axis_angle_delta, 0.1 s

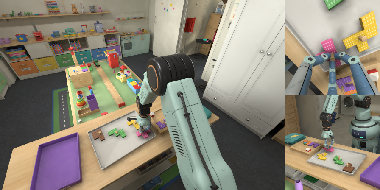R 459 -107 51, 1 0 -100, 55 -84 0, 10, tips 0 -13 146, 11 6 147, -11 6 146. Base. Camera 44 164 750, 66 -42 -63, -54 -84 0

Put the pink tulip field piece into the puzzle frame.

position: 0.0 -0.3 2.3; rotation: 0.00 -0.02 -1.00 1.0; gripper: 0.0; thumb: 0.0 0.6 -0.3; index: -0.9 -0.5 -0.5; middle: 0.8 -0.4 -0.4
base: 0.0 0.0 0.0
